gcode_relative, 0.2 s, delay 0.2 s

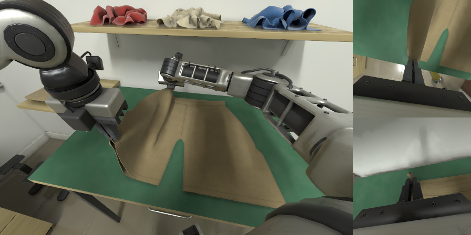R 677 -234 904, 70 -28 -66, -45 -89 -9, 6. L 362 34 981, 11 -8 -99, -50 -87 2, 3. Base. Head -22 42. Camera 118 -31 1216, 69 -28 -67, -37 -93 0

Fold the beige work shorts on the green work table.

T1 G91 G1 X-7.6 Y-11.6 Z3.7 A0.1 B-1.1 C-0.2 S7.5
T2 G91 G1 X-12.7 Y-20.7 Z7.2 A0.1 B0.0 C-0.3 S4.3
